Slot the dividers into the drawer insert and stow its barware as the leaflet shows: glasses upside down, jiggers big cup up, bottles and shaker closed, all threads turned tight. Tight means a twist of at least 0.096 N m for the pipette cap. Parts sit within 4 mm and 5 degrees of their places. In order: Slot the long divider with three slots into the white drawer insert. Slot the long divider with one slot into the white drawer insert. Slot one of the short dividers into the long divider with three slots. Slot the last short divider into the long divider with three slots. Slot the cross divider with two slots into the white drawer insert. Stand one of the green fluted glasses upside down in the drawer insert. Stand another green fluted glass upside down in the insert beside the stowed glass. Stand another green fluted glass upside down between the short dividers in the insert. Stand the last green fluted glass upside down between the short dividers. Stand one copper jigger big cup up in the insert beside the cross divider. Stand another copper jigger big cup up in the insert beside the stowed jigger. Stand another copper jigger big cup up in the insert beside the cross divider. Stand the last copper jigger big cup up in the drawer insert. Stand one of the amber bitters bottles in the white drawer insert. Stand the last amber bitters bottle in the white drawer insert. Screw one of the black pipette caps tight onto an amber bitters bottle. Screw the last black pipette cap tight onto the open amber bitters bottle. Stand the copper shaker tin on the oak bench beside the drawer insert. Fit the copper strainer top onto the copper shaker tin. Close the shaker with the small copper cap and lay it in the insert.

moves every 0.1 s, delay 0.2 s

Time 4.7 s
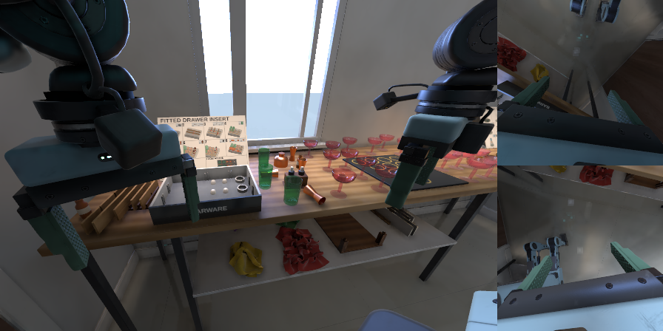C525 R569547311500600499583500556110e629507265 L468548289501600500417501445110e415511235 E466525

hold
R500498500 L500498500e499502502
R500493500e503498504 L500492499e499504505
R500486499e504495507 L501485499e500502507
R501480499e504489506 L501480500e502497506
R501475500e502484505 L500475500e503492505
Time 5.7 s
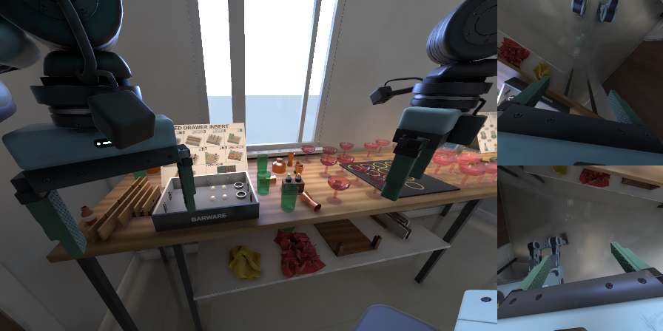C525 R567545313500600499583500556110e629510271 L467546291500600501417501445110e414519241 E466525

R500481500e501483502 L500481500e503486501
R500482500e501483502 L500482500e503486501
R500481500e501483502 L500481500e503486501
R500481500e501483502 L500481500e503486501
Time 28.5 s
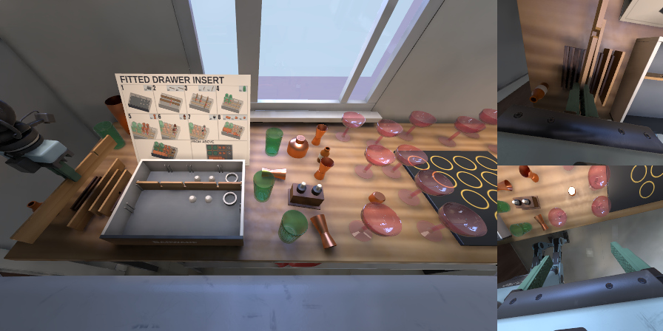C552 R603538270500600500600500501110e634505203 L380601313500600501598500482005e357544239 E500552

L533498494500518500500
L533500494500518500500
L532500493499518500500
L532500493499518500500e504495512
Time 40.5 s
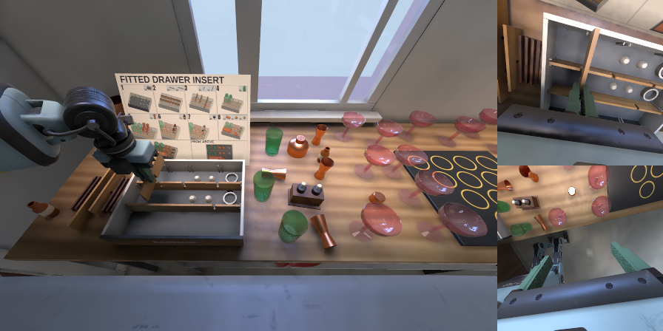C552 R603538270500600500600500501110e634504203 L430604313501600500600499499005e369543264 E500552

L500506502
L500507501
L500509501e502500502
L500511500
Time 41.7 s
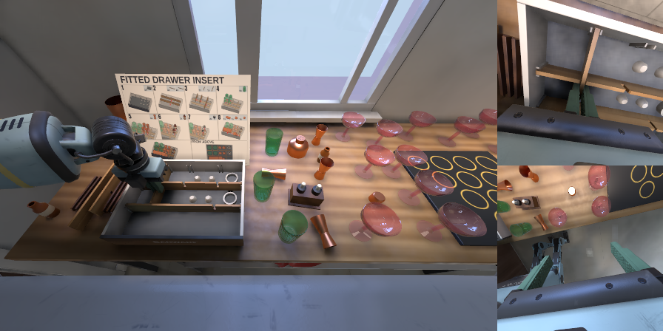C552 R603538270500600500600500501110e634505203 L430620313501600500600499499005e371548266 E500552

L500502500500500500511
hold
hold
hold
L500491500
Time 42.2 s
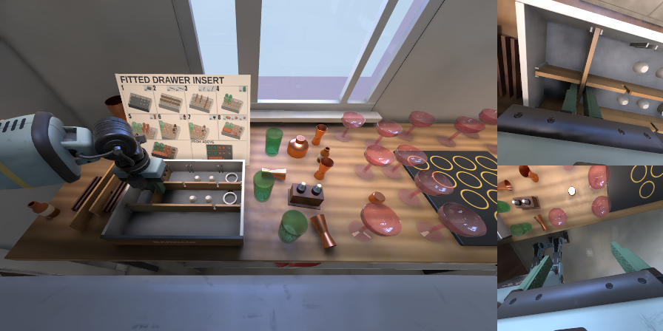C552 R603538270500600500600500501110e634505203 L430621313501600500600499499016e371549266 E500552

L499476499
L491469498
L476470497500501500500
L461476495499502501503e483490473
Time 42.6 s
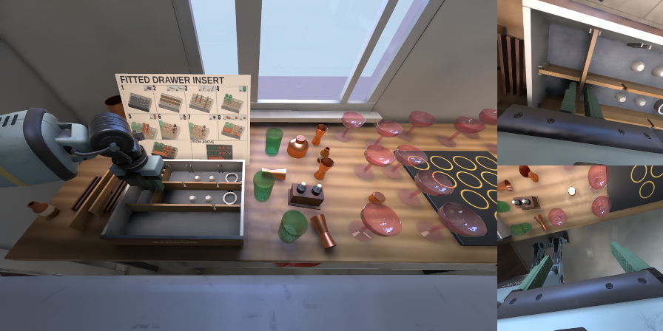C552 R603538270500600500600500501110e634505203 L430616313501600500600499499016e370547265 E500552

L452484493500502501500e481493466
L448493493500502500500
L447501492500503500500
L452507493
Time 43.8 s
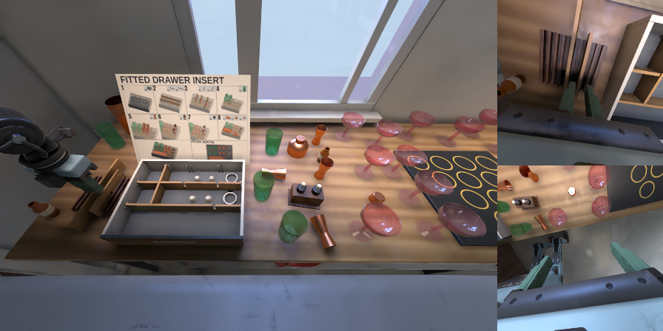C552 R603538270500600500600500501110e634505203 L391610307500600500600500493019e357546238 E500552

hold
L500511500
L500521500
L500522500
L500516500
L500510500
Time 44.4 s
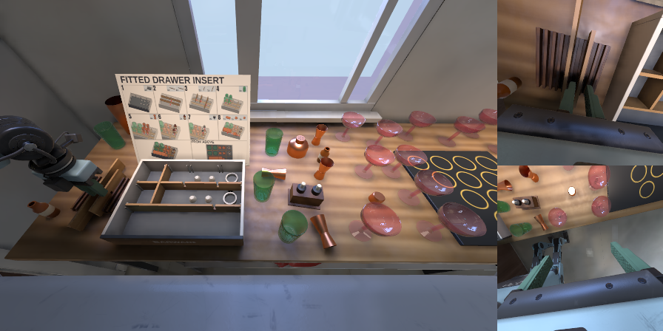C552 R603538270500600500600500501110e634505203 L391616308500600500600500493019e357547239 E500552

L500506500
hold
L500501500
L500500500500500500481
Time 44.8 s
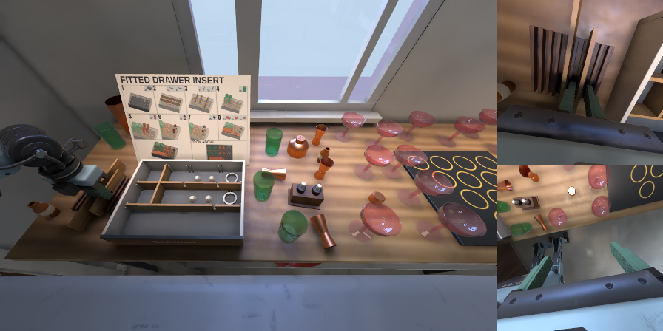C552 R603538270500600500600500501110e634505203 L391620307500600500600500493019e357548239 E500552

hold
hold
hold
hold
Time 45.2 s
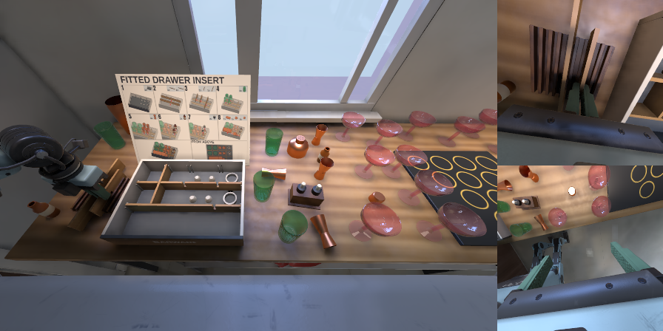C552 R603538270500600500600500501110e634505203 L391620307500600500600500493005e357548239 E500552

hold
L500485500
L502470501
L512466501500499500500
L524469501e503490511
L536475503499499500500
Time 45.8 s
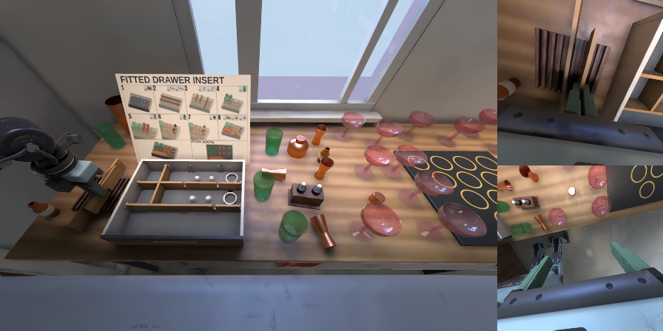C552 R603538270500600500600500501110e634505203 L392612308500600501600500493005e357547239 E500552

L545480504
L550485504500499500500
L552488505501498500500
L552493504e520490536
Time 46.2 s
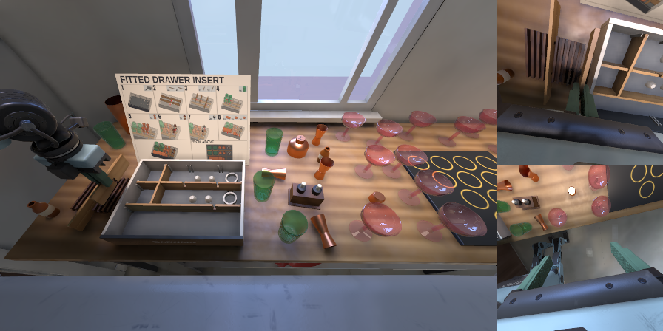C552 R603538270500600499600500501110e634505203 L406602309500600500600500494005e360543247 E500552

L552497504500499499500
L553501505500498499500
L551505505
L541510504500499500500
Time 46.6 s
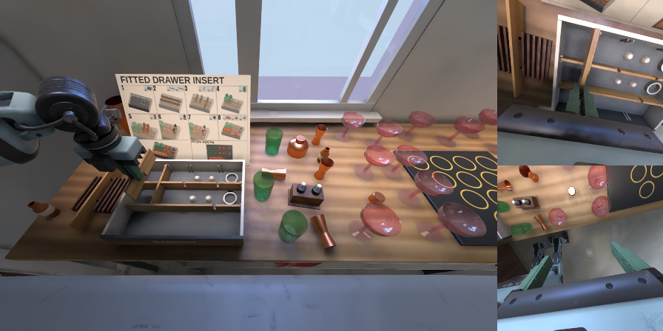C552 R603538270500600500600500501110e634505203 L429599311500600500600500497005e368540262 E500552

L530512502
L518510501e512501512
L508505501
hold
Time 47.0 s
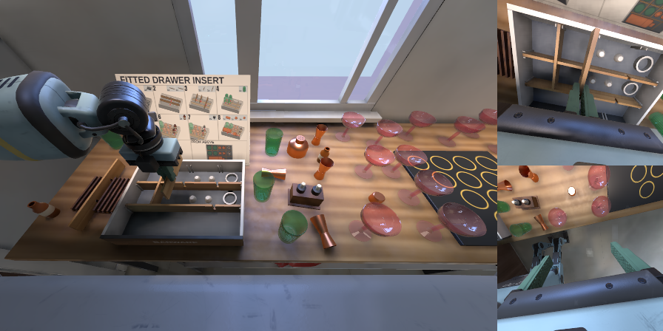C552 R603539270500600499600500501110e634505203 L447602312500600500600500499005e379541276 E500552

L500500500
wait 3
L499502500500499499500
L499504500
L499507500
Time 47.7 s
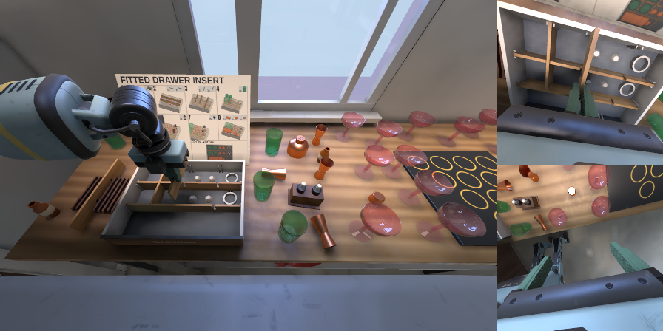C552 R603539270500600500600500501110e634505203 L450604312500600500600500498005e381541277 E500552

L500508500
L500507501
L500505502
L500507502
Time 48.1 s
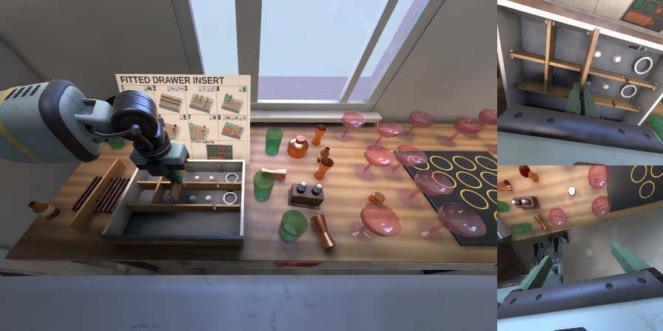C552 R603539270500600500600500501110e634505203 L449606312501600500600499499005e381542277 E500552

L500510501
L500511500
L500511500
L500515500
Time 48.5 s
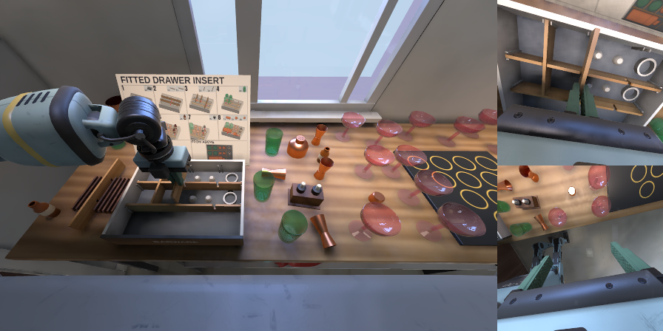C552 R603539270500600500600500501110e634505203 L449610313501600500600499499005e381544278 E500552

L500518500
L500519500
L500517500
L500510499
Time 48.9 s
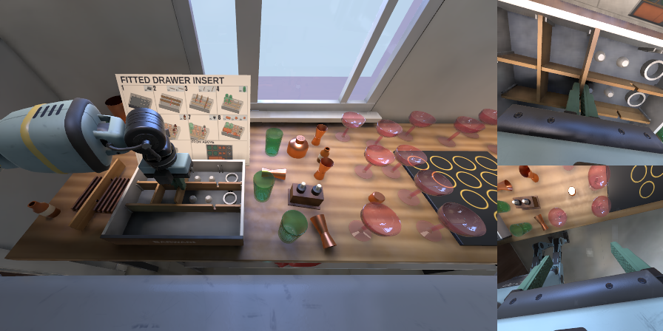C552 R603539270500600500600500501110e634505203 L449616313501600500600499499005e381547278 E500552

hold
hold
L500502500500500500511
hold
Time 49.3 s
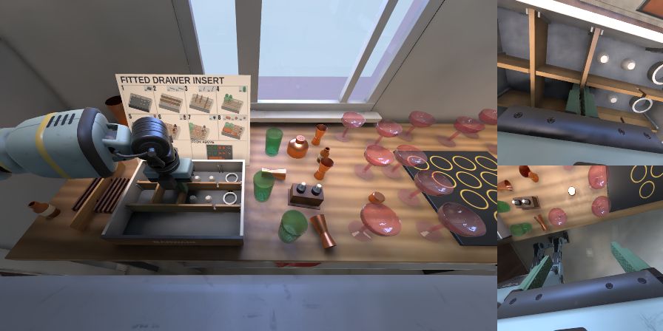C552 R603539270500600500600500501110e634505203 L449620313501600500600499499005e381549278 E500552

hold
hold
L500491500e501492501
L499476500
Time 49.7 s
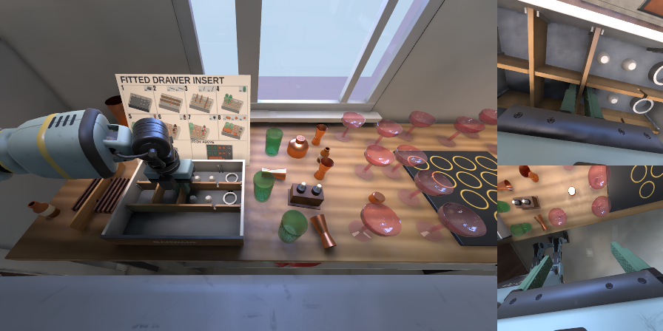C552 R603539270500600500600500501110e634505203 L449621313501600500600499499016e382550278 E500552

L490469500
L474473499500501500500
L459479500500501500503
L450486500499501500500
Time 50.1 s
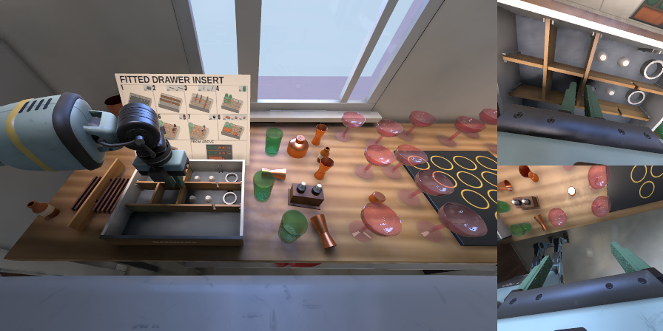C552 R603538270500600500600500501110e634504203 L446611313501600500600499499016e380545276 E500552

L447491500499502500500
L446494500e476498464
L445497500500501501500e479498465
L445500500500502501500
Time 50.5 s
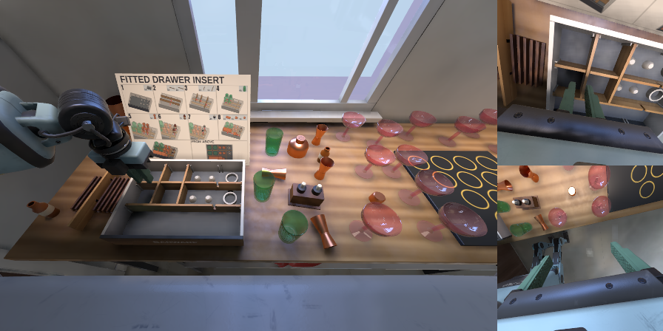C552 R603538270500600500600500501110e634505203 L424605313501600500600499497019e368543262 E500552

L445503500500502501500
L446504501
L452508500500501500500
L463512500
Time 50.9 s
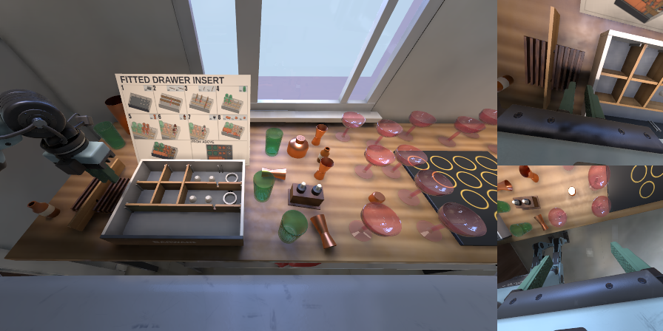C552 R603538270500600500600500501110e634505203 L399605313500600500600500494019e360544248 E500552

L475511501500501501500
L486507500
L495503500
L499501500
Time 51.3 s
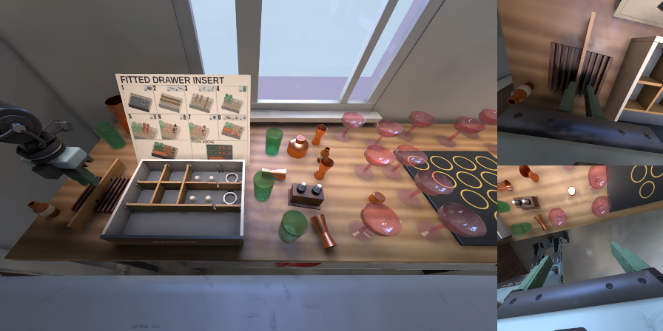C552 R603538270500600500600500501110e634505203 L385610313500600500600500493019e358546241 E500552

hold
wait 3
L500510500
L500520501
L500521501
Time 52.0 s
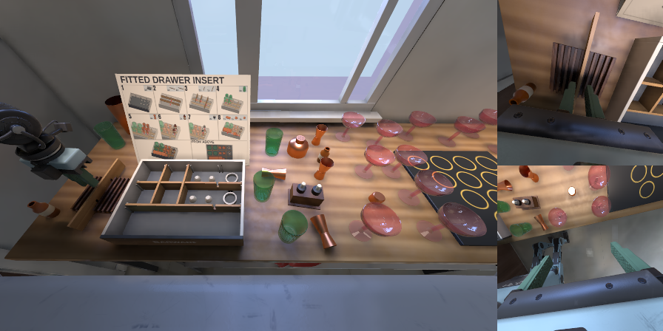C552 R603538270500600500600500501110e634505203 L384610313500600500600500493019e358546241 E500552

L500515500
L500510499501500500500
L500506500
L499503500
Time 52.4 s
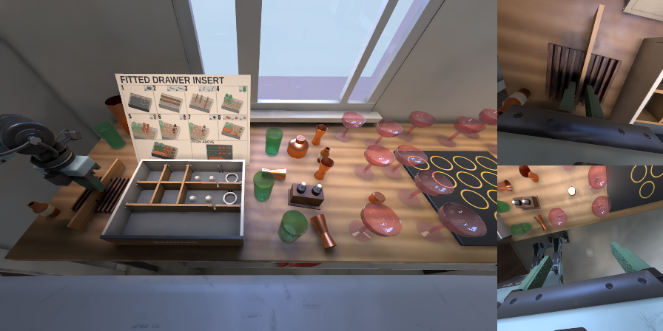C552 R603538270500600500600500501110e634505203 L384618313500600500600500493019e358548242 E500552

hold
L500500500
L500499500500500499481
hold
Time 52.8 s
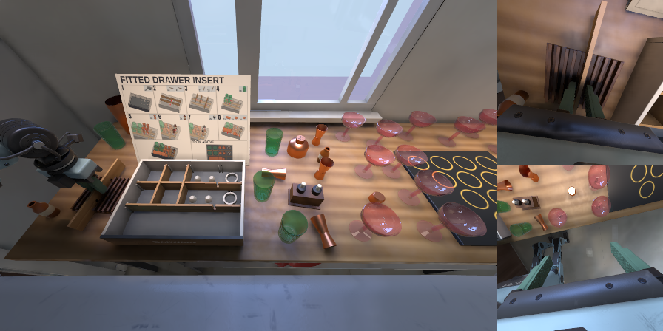C552 R603538270500600500600500501110e634505203 L384620313500600501600500493019e358548241 E500552

L500500500500500500500
hold
hold
hold
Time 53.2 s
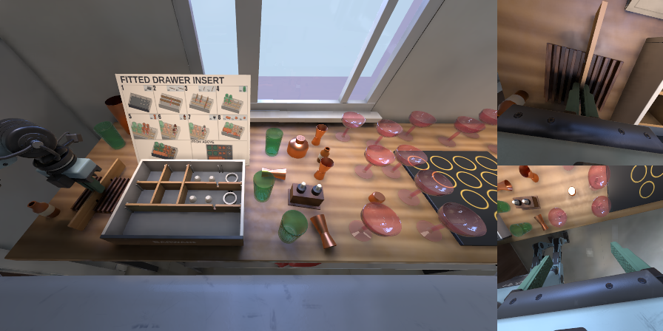C552 R603538270500600500600500501110e634505203 L384620313501600501600500493005e358548241 E500552

R483512509504493503475 L500486500
R466525517508487505500 L502472500e499491498
R461529520509485506500 L512467499
R461528520510485507500 L523470498499500500500
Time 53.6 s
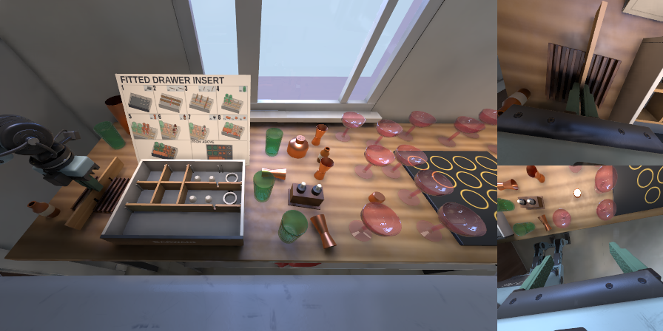C552 R598542273497600504600503508098e635506204 L384615313500600501600500493005e358548241 E500552

R460528520510485507500 L536478497
R460528520510484507500 L546484497499499500500
R460528520510484507500 L549487497
R460528520510485507500 L550487497499499500500e511491525
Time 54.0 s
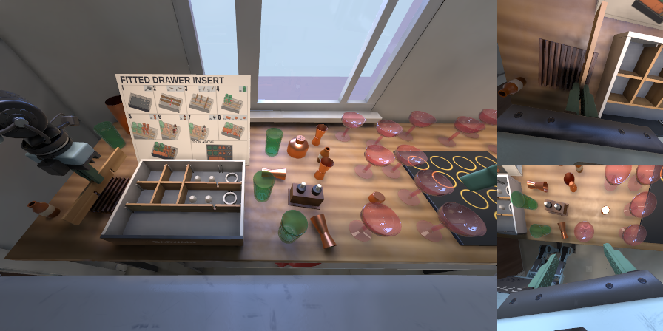C552 R581555281486598515595509531085e638509213 L396604312500600500600500493005e358545243 E500552

R460527520510485507500 L550488496499499500500e515489529
R460527520510484507500 L550489496499499500500
R460528519510484507500 L550492496499499499500
R460527519510485507500 L551494497499499499500
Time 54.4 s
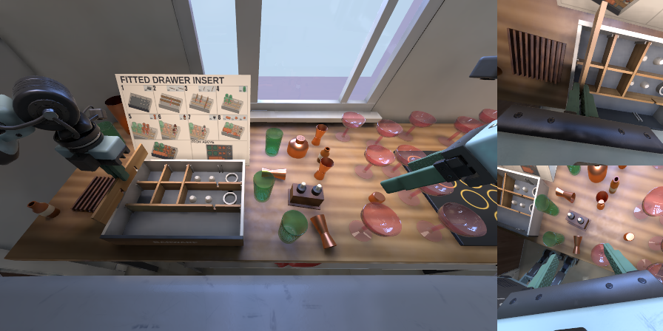C552 R563567290471593524583512554085e637507224 L419598310500600499600500495005e363541254 E500552

R459527519510485507500 L552498496499499500500
R459527519510484507500 L552500497499499500500e530493533
R460527519510484507500 L551502497e531494531
R459527518510484507500e477507548 L551504496499499499500e534497531
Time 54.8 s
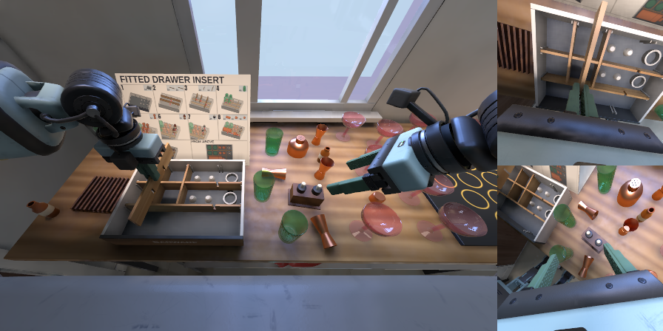C552 R546579298456585528568510573085e630502240 L442596308500600497600500496005e373539269 E500552

R459528517510484507500e482522548 L551505496e537499529
R461526516510485507500e487531545 L550503497500499500500
R465524514508488506500e490536539 L541508497500499500500
R472521512505491505500e492535530 L530512498
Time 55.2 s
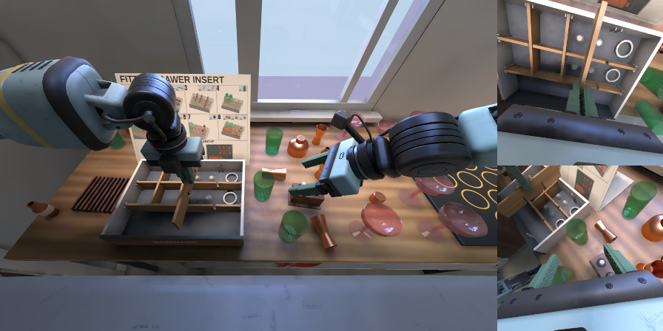C552 R528591305442576528547504588085e620505262 L464598307500600496600500498005e389536283 E500552

R482514509503495503500e495524518 L517509499
R491506505502498501500e498513508 L508503500
Re501505502 L502501499
R499501500
